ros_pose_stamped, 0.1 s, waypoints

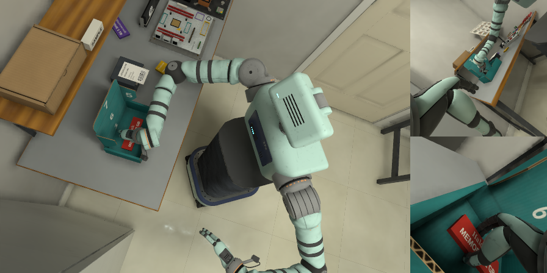R 554 -177 837, -10 -18 -98, 86 -51 0, 45, tips 13 9 105, 18 67 106, 4 67 105. L 345 302 953, 26 -36 -89, -40 80 -44, 81, tips 13 11 103, 18 -89 104, 4 -89 106. Base. Camera 526 169 1961, -25 -24 -94, -95 25 19
right_pose: {position: {x: 0.5537, y: -0.1770, z: 0.8368}, orientation: {x: 0.864, y: 0.493, z: -0.089, w: 0.053}}
right_gripper: {position: 0.0454}
right_thumb: {thumb_x: 0.0128, thumb_y: 0.0090, thumb_z: 0.1049}
right_index: {index_x: 0.0180, index_y: 0.0666, index_z: 0.1056}
right_middle: {middle_x: 0.0035, middle_y: 0.0674, middle_z: 0.1053}
left_pose: {position: {x: 0.3447, y: 0.3016, z: 0.9532}, orientation: {x: -0.232, y: 0.945, z: -0.214, w: 0.085}}
left_gripper: {position: 0.0806}
left_thumb: {thumb_x: 0.0126, thumb_y: 0.0106, thumb_z: 0.1032}
left_index: {index_x: 0.0178, index_y: -0.0886, index_z: 0.1044}
left_middle: {middle_x: 0.0039, middle_y: -0.0890, middle_z: 0.1057}
base: {forward: 0.0000, left: 0.0000, turn_left: 0.000}

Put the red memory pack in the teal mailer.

right_pose: {position: {x: 0.5538, y: -0.1774, z: 0.8372}, orientation: {x: 0.863, y: 0.494, z: -0.091, w: 0.049}}
right_gripper: {position: 0.0611}
right_thumb: {thumb_x: 0.0128, thumb_y: 0.0000, thumb_z: 0.1049}
right_index: {index_x: 0.0181, index_y: 0.0776, index_z: 0.1056}
right_middle: {middle_x: 0.0035, middle_y: 0.0774, middle_z: 0.1053}
left_pose: {position: {x: 0.3452, y: 0.3020, z: 0.9530}, orientation: {x: -0.238, y: 0.944, z: -0.213, w: 0.083}}
left_thumb: {thumb_x: 0.0125, thumb_y: 0.0095, thumb_z: 0.1039}
left_index: {index_x: 0.0178, index_y: -0.0890, index_z: 0.1045}
left_middle: {middle_x: 0.0039, middle_y: -0.0878, middle_z: 0.1056}
base: {forward: -0.0001, left: 0.0001, turn_left: 0.000}
